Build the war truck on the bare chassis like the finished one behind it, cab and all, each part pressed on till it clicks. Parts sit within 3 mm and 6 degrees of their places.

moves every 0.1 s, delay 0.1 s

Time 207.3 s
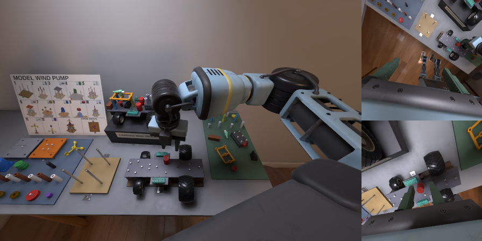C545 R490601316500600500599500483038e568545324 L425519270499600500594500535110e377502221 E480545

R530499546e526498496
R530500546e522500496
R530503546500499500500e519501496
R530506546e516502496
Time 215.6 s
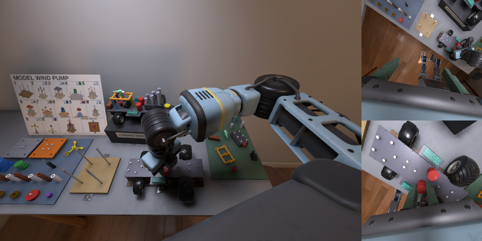C545 R485611298500600499565501576027e559550324 L425519270499600500594500535110e377502221 E480545

hold
R500498500
R500492500
R501485501
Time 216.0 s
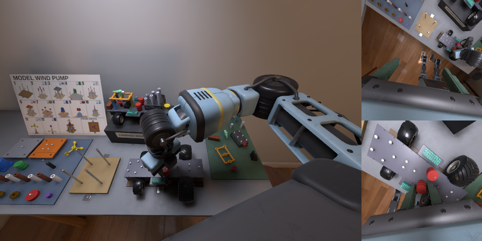C545 R485611298500600499565500576031e558550324 L425519270499600500594501535110e377502221 E480545

R505481504500501500500
R511482510500503500495
R521488519500506500500
R530496527500508500500
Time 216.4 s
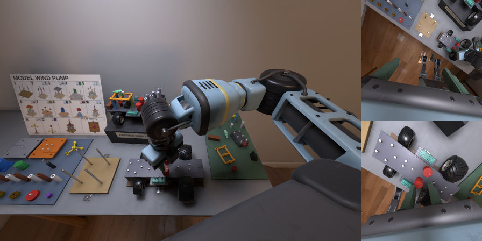C545 R487604300500600500567500575030e562546324 L425519270499600500594501535110e377502221 E480545

R537501532500509500500
R540503535500510500500
R541503537500511500500e544498490
R541504537500511500500
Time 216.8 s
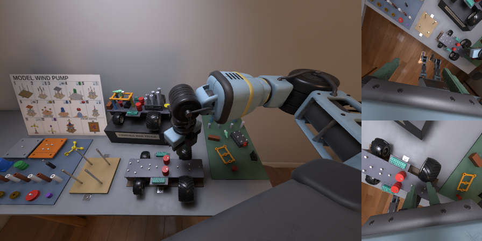C545 R502603314500600500576500565026e580546322 L425519270499600500594501535110e377502221 E480545

R541504537500511500500
R541505537500511499500
R540504537500511499500
R540505536500511500500
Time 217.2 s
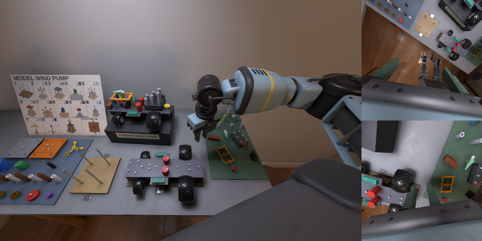C545 R520605331500600499586500551026e596546317 L424519270499600500594501535110e377502221 E480545

R541505537501511500500
R541506537501511500500e519498489
R541506537500511500500
R541506537500511500500
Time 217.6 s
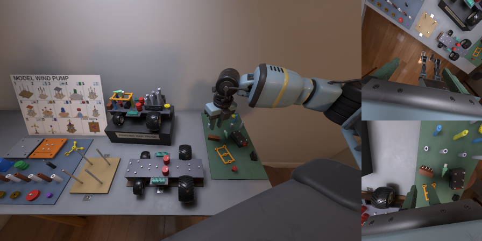C545 R538608347500600499593500536026e606546311 L424519270499600500594501535110e377502221 E480545

R540506536500511499500
R540506536501511499500
R540506537501511500500
R540506536500511500500
